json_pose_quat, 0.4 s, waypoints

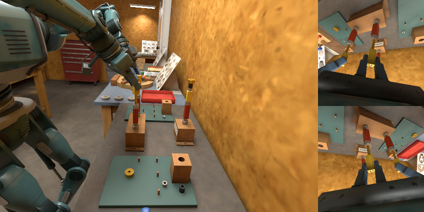R 469 -60 1045, 51 33 -80, -55 84 0, 19. L 470 43 1044, 50 -34 -80, 56 83 0, 19. Base. Camera 507 -587 1203, 8 91 -40, 100 -6 7
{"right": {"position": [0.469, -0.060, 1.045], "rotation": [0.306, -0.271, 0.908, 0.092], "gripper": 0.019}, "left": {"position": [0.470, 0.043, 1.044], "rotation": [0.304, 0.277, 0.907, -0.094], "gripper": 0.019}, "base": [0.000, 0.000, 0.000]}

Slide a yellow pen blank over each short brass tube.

{"right": {"rotation": [0.307, -0.271, 0.908, 0.091], "gripper": 0.013}, "left": {"position": [0.471, 0.043, 1.041], "rotation": [0.307, 0.245, 0.916, -0.083], "gripper": 0.013}}
